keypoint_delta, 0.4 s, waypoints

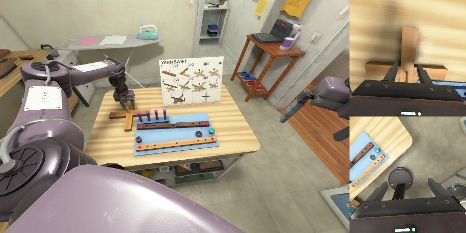R 356 267 184, 0 100 0, 88 0 -47, 110. L -302 591 563, 1 100 0, 99 -1 11, 51. Base. Head 28 51. Camera 642, 0 78 63, 100 0 0

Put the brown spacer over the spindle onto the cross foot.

R500500499499499500499499500 L505478427494500487505500515 B500500500
